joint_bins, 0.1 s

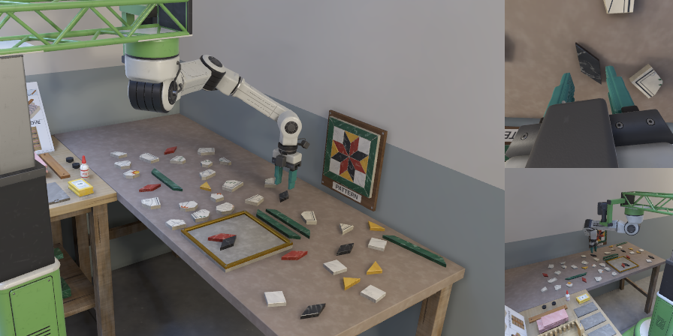R joints -32 88 123 72 -100 -59 135, 868 -20 61, 0 0 -100, -14 99 0, 48. Torso joints 503. Base. Camera -487 -1238 897, 64 66 -40, 73 -68 5

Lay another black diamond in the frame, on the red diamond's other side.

129 124 127 121 130 127 134 129 130 128 128 128
